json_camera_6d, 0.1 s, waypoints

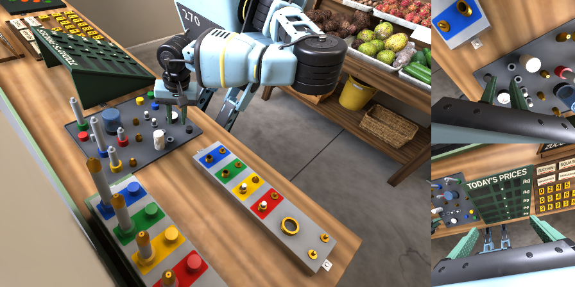R -402 -517 676, -12 67 73, -68 -59 43, 110. L -116 -71 726, -12 67 73, -99 -4 -12, 28. Base. Camera 575, 12 -67 -73
{"right": {"position": [-0.402, -0.517, 0.676], "rotation": [-0.719, 0.448, -0.532, -0.684, -0.592, 0.427], "gripper": 0.110}, "left": {"position": [-0.116, -0.071, 0.726], "rotation": [0.048, 0.742, -0.669, -0.992, -0.042, -0.118], "gripper": 0.028}, "base": [0.000, 0.000, 0.000]}

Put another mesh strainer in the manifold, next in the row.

{"right": {"position": [-0.402, -0.516, 0.676], "rotation": [-0.719, 0.450, -0.529, -0.684, -0.593, 0.426], "gripper": 0.110}, "left": {"position": [-0.186, -0.094, 0.753], "rotation": [0.131, 0.744, -0.655, -0.984, 0.017, -0.178], "gripper": 0.028}, "base": [-0.001, 0.000, 0.000]}
